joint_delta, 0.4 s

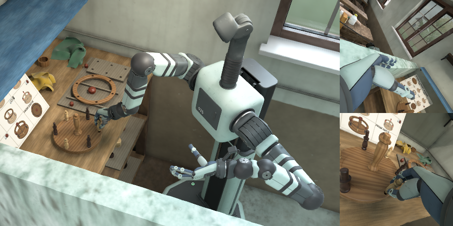R joints 124 -5 -1 122 37 12 98, 444 -345 73, 28 -3 -96, 9 -99 5, 11, tips 13 27 105, 20 51 105, 5 51 105, -9 36 47. L joints 151 103 64 141 36 1 33, 422 217 445, 34 -93 10, -92 -31 25, 81, tips 13 10 103, 18 -89 104, 3 -89 105, -11 -90 102. Torso joints 757. Base. Camera 1026 869 1553, -44 -54 -72, -83 55 9

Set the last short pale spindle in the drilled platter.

R475500498490502517508489t500514496i500493498m500492496r500500500 B500500500
